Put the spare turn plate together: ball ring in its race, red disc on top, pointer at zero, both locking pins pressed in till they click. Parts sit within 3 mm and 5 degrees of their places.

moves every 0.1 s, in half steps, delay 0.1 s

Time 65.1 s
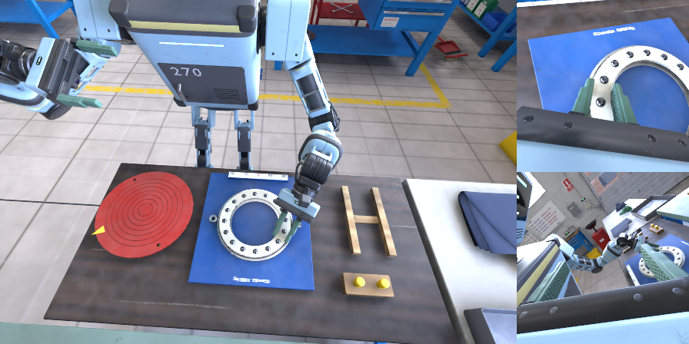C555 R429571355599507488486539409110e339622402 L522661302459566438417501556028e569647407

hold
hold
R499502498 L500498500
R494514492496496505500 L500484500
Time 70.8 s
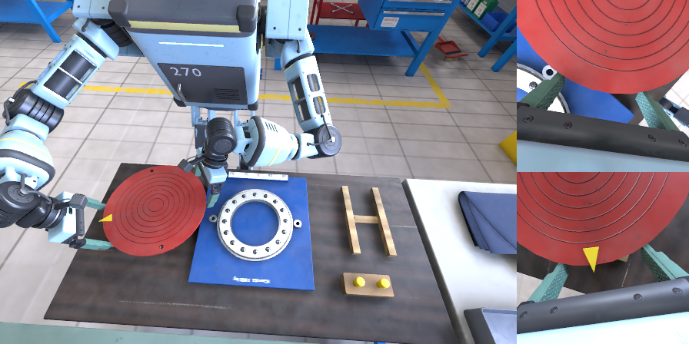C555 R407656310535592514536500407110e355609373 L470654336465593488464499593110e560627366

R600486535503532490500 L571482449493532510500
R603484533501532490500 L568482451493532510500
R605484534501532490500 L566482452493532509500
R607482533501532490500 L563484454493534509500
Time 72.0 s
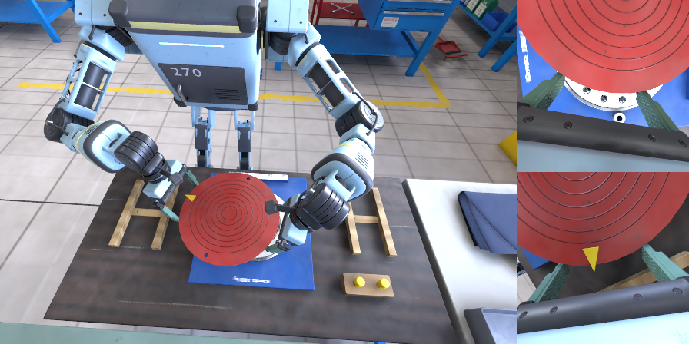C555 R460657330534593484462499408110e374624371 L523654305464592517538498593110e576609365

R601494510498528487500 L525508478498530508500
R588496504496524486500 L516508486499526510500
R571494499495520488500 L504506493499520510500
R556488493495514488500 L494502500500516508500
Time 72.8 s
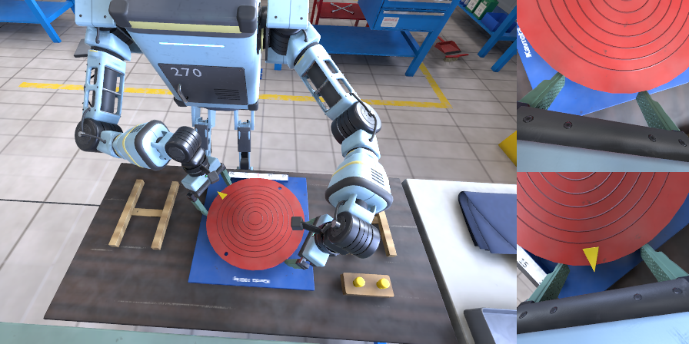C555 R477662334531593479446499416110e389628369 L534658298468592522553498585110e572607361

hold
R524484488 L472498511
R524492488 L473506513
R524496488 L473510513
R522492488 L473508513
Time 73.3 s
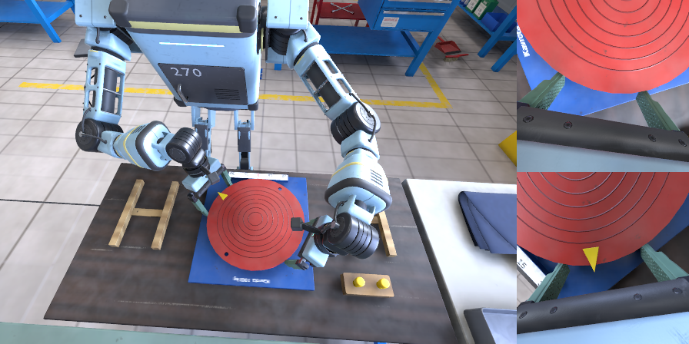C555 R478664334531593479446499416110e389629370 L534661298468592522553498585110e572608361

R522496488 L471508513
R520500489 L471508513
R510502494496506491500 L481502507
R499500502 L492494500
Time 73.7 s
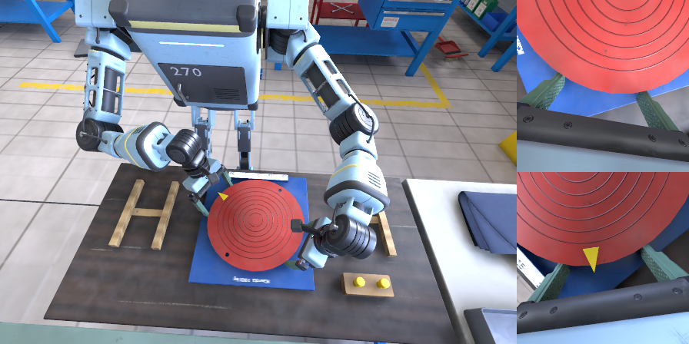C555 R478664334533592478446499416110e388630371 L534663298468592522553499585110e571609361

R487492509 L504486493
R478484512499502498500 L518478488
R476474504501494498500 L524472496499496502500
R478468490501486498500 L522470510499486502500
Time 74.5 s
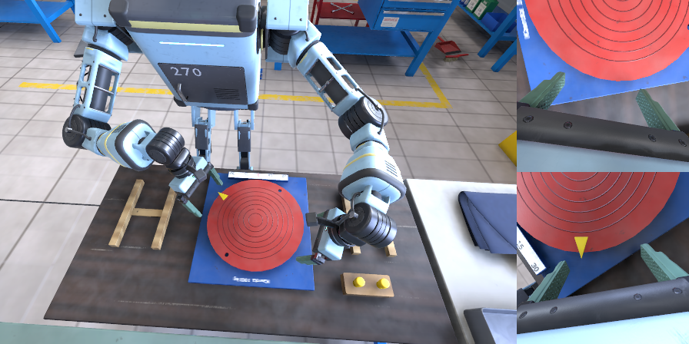C555 R470659330539591484463500407110e380625369 L541657302461591516537500593110e583608371

R486498452500464500500 L512498545499464502500
R491498452499464498500 L510498546499464502500
R495498451499464498500 L507500548502464501500
R497500451500462500500 L503500549502464501500
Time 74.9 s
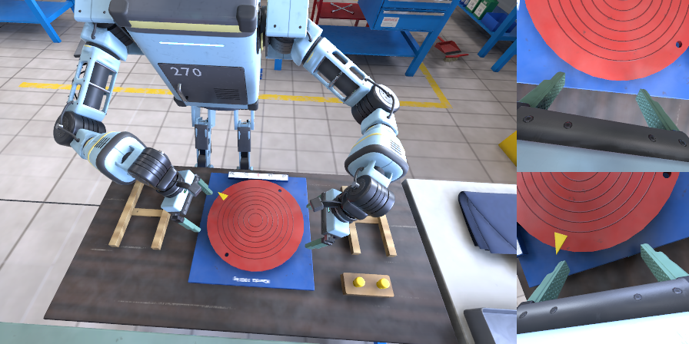C555 R468659320543590495489500401110e382619364 L543657313458591504510500599110e595606385

R500498450500462500500 L498500549499464502500
R505500454498464499500 L495500548499464502500
R509500453498464499500 L491500547500464500500
R511500455500464500500 L489500545500464500500
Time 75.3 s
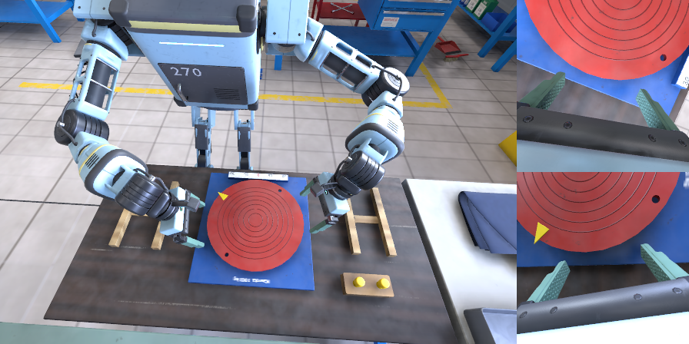C555 R468659309542590507517500402110e392613359 L543658323459591492482500598110e603600397

R511498462500470500500 L489500538499470502500
R508498471498478499500 L492500529501478502500
R504500485 L496500515
hold
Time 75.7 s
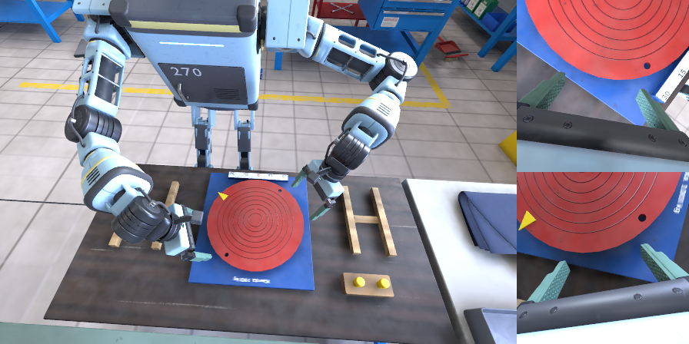C555 R470659302540590516537500407110e403607356 L541658331460590484463500593110e606596403

L498500499500500500500
hold
L500498500
L500500500
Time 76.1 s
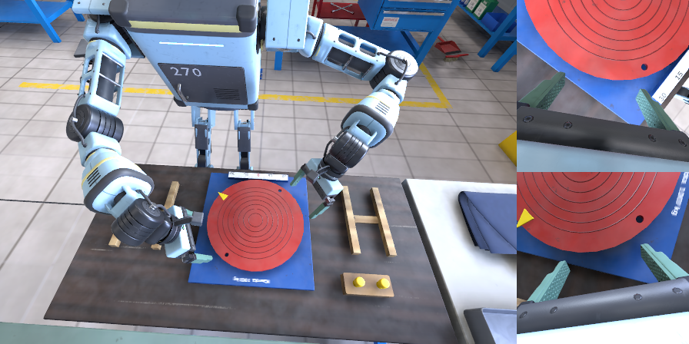C555 R470659302540590515537500407110e403607356 L541658331460590484463500593110e606596403

R504508501500498500500 L497510497
R510518503 L491518493
R515518504 L486520492
R517514505499500502500 L484514491
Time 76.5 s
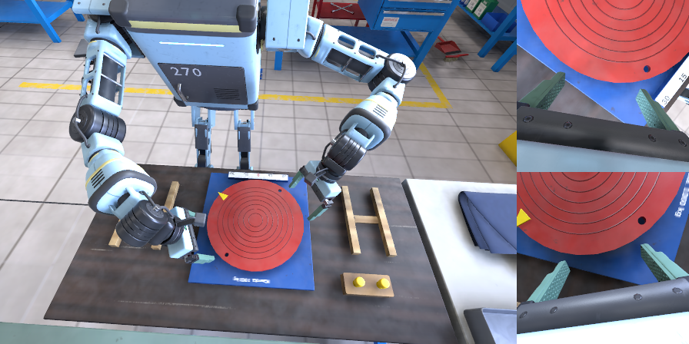C555 R472662302540590516538500407110e405608356 L539661330460590485463500593110e605599401

R517508507 L484508491
R517502507 L486502492
R510500509500506500500 L491500489500506500500
R506498516501512498500 L493500481498512501500
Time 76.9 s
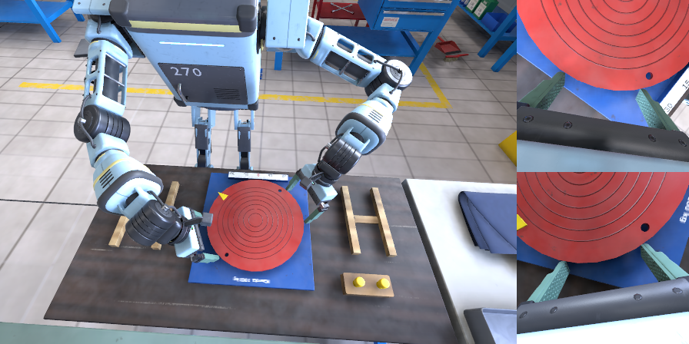C555 R474663303538591515536500407110e406608356 L538662328461591486464499593110e603601399

R505498526501522496500 L495500474498520501500
R502498536501530496500 L497500466498528501500
R504498543501534496500 L497500460499534504500
R506498545501538496500 L496500457499536504500
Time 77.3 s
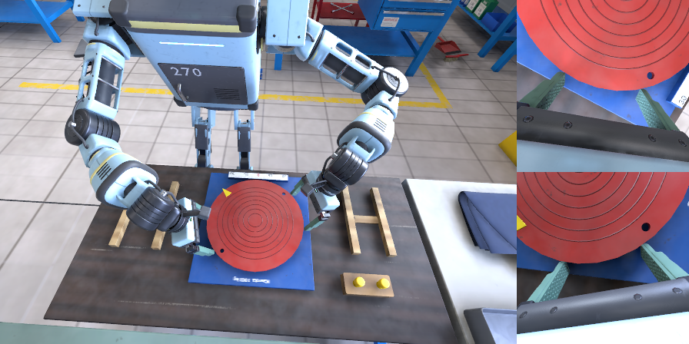C555 R472663309540591507518499402110e394614359 L539662322460591494483499599110e599605393

R507498548503540497500 L492500456497536503500
R510498546503540497500 L487500457497538503500
R512498545501540496500e476532524 L485500456499538502500
R517498544501540496500 L483500458499538502500
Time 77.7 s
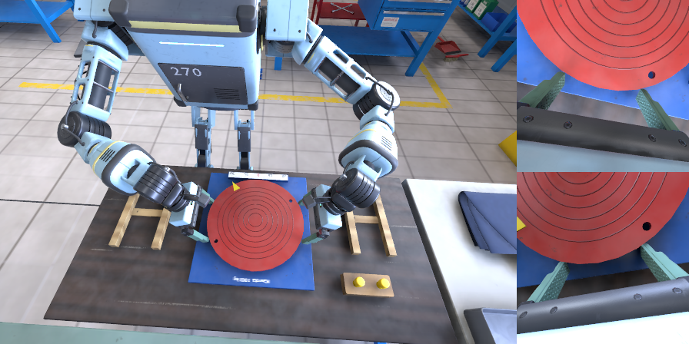C555 R472663319541591496491499400110e385620364 L540662312459591505511499599110e591609382

R519498543501542498500 L479500459499538504500
R519496543501542498500 L476502462499536504500
R521496537501538496500 L472502465499534504500
R522496531499534496500 L473502470499530502500
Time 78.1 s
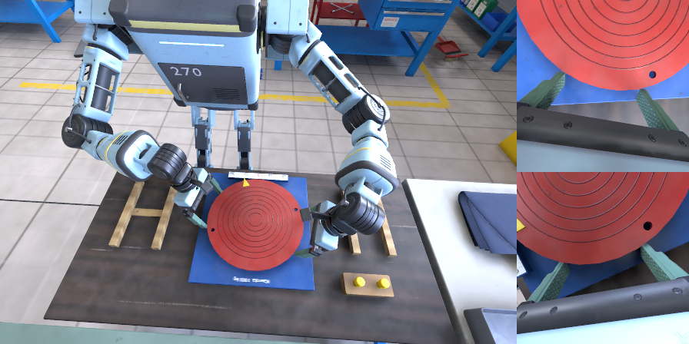C555 R474663328538591485465499406110e384625368 L538661304462591515537500593110e581610369

R521496523499528496500 L475502478501524502500
R519496514499522496500 L479502488501518504500
R513496504
L485502502
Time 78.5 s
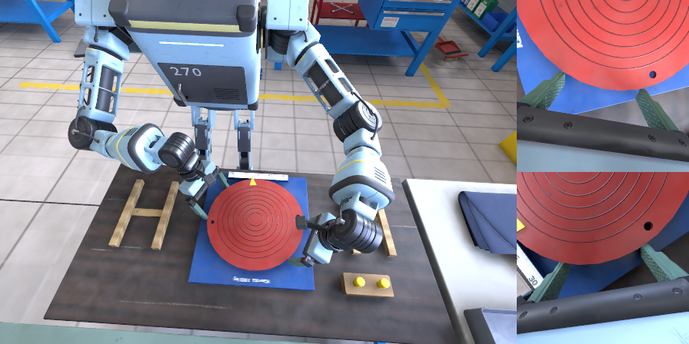C555 R476663333536591480453499412110e385627369 L536661299465591520548499587110e574609364

R507496496 L486502504
hold
R509496496499506496500 L487502502501502504500
R512496501499512498500 L482502497501508504500
R515496506499518498500 L480504490501514502500
R517496507499518496500 L478504490501516502500
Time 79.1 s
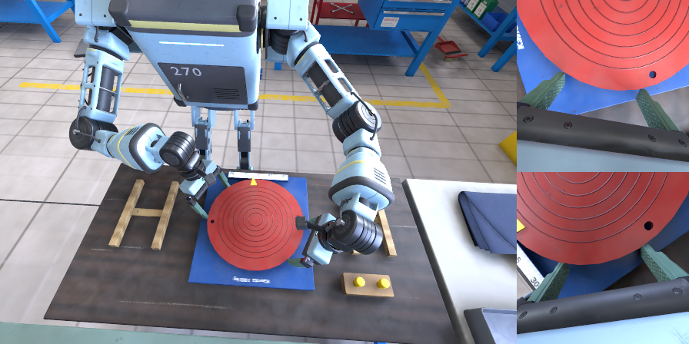C555 R477663334535591479450499413110e386628370 L535661298465591521551500586110e572608361

R515496504499516496500 L479502492501514504500
R514494502499514498500 L482502497501510504500
R511494499 L486502498501508502500
R504494501497508495500 L492502498
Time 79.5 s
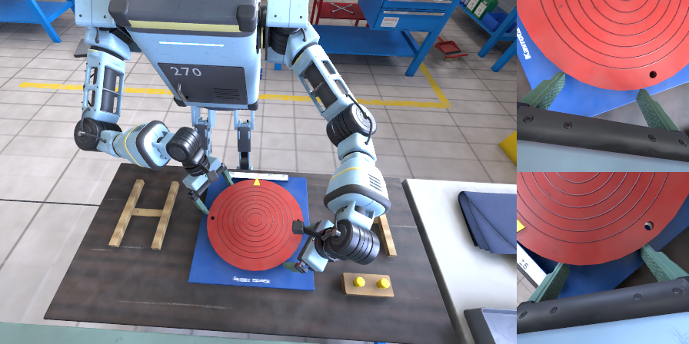C555 R478664336533592477443499418110e388630370 L534661296467591524558500581110e568607358

R497494503 L499502496
R490490506 L506496493
R485488510 L513490489
R487484511 L513484489
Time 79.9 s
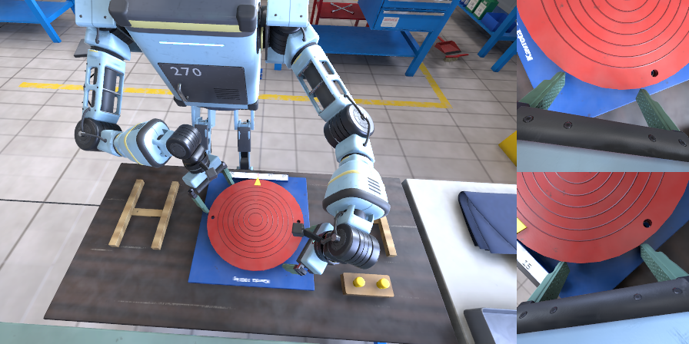C555 R477662337534590474441499419110e386630371 L534661295467591525559499580110e566606357

R490482507 L510482493
R493486502 L505486497
hold
R500500500
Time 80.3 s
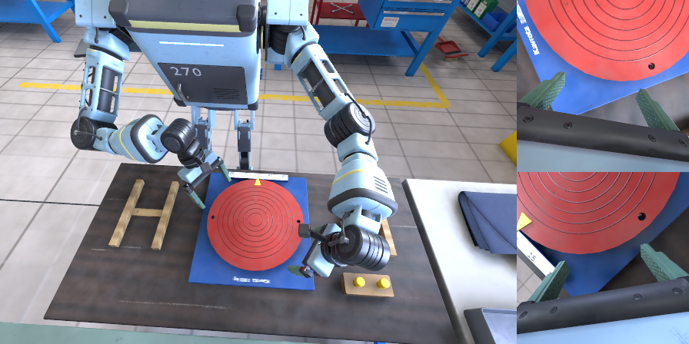C555 R475659338534590474441500419110e384629371 L536658293466591525559500581110e566604356

hold
R500500500 L502500499499498502460
R496492499 L503494497499490504460
R490482497498502499500 L505486495499480504460
R483470495495504496500 L507476490496466507460
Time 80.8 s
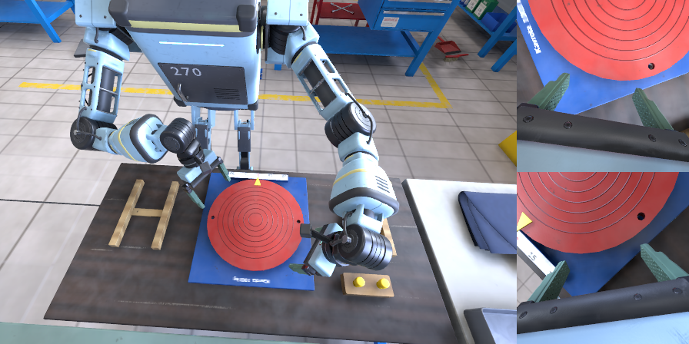C555 R475658338534590474441500420110e384629371 L537657293464590523555501584083e568605357

R475460493493504494500 L510472486495454511470
R462452489492506491500 L515470485494448513500
R450450486493508490500 L518470482494446515500
R440458483491508489500 L520474481494446515500
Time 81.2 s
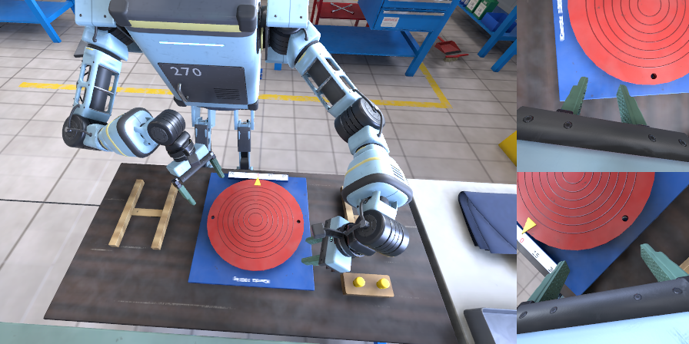C555 R468649336538587468437499422110e375626372 L539651290452588505523507597046e578606365

R435466481490508491500 L523478479494448513500
R430474482490508491500 L524482480494448513500
R428478482492508491500 L527484479494446515500
R426484481492508491500 L531490478494446515500
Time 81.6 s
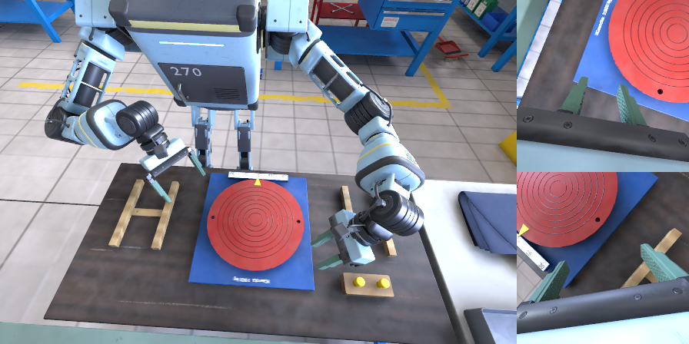C555 R453642332542582460432498426110e360624379 L544647285446582480483512598046e586607374

R427484479490508491500 L534494476494448513500
R426484481490508491500 L534498476494448513500
R426484481492508491500 L536498475494446513500
R427484479493510490500 L540500478494446515500
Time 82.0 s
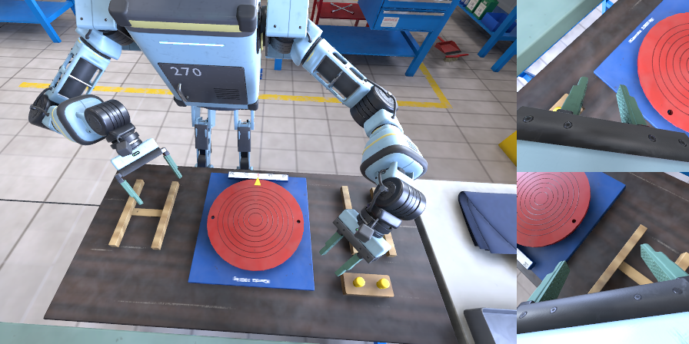C555 R437638328544576452428498431110e347621389 L551646280451575456444512582046e592608382

R427484479491508489500 L540502476494446515500
R426484481490508491500 L540502476494448513500
R428484482492508491500 L540502478494448513500e507510519
R436486484492508491500 L541502479494448513500
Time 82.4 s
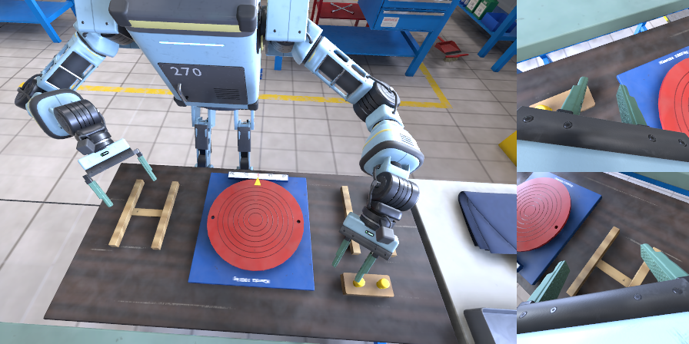C555 R421635324546569444424499435110e335615401 L560646275466569436416507553046e595609387

R448488487493506494500 L538504482494450513500
R462490489495504496500 L531500486495460509500
R475494493497502497500 L522502490498472508500
R488498497 L512502493499486504500
